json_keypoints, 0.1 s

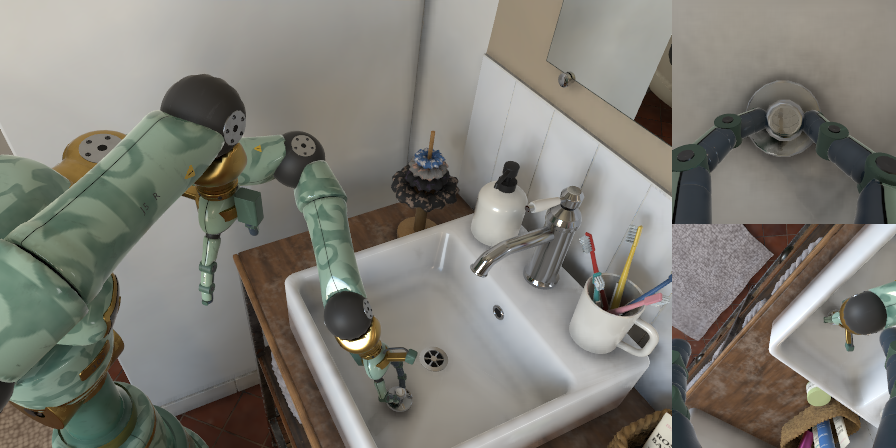R 299 52 392, 0 0 -100, 0 100 0, 83, tips 0 -49 96, 0 49 97. L 470 170 35, 50 -2 -86, -4 -100 0, 14, tips 0 13 96, 0 -12 97. Camera 536 -264 817, -26 66 -70, 93 36 0
{"right": {"points": [299.4, 52.0, 511.9, 299.1, 0.2, 392.0, 299.1, 103.4, 391.8], "thumb": [0.0, -49.5, 96.5], "index": [0.0, 49.0, 96.9]}, "left": {"points": [409.6, 172.3, 138.4, 469.1, 153.0, 34.6, 470.6, 187.0, 34.7], "thumb": [0.0, 13.0, 96.3], "index": [0.0, -12.0, 96.5]}}

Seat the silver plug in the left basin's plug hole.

{"right": {"points": [299.2, 52.0, 511.9, 299.0, 0.2, 392.0, 299.1, 103.4, 391.9]}, "left": {"points": [410.1, 172.8, 144.2, 469.8, 160.5, 40.3, 470.7, 180.8, 40.4], "thumb": [0.0, 0.4, 91.5], "index": [0.0, 4.3, 89.1]}}
